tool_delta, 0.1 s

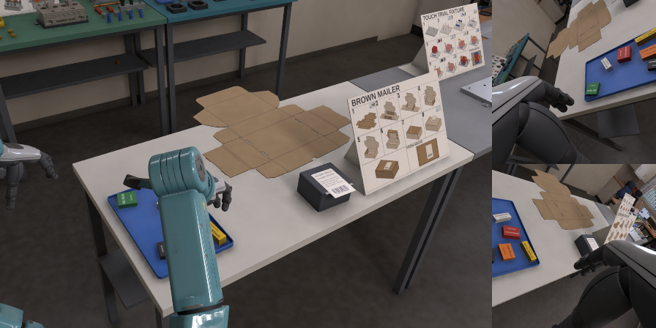R -41 605 618, 0 100 0, 44 0 90, 96, tips 15 -12 123, 21 106 124, 4 106 125. L -427 671 765, 0 100 0, -44 0 -90, 96, tips 15 12 123, 21 -106 124, 4 -106 125. Base. Camera 905, 4 60 80, 100 -6 0

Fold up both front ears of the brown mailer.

R499501501500500500500 L500499501500500500500 B503561453
